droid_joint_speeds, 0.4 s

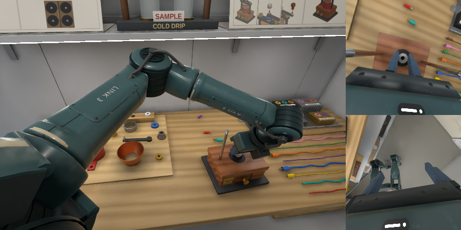R joints -3 116 35 125 -51 97 -134, 290 -299 1080, 0 0 -100, 0 -100 0, 110. L joints 99 14 -109 90 -105 89 124, 519 84 864, 32 34 -88, 73 -68 0, 25. Torso joints 315. Base. Head 35 35. Camera 101 50 1259, 67 46 -58, 57 -82 0

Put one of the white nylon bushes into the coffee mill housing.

[0.00, 0.00, 0.00, 0.00, 0.00, 0.00, 0.00, 0.00, -0.02, 0.00, -0.01, 0.00, -0.02, -0.01, 0.01, 1.00, 0.000, 0.000, 0.000, 0.000, 0.00, 0.00]
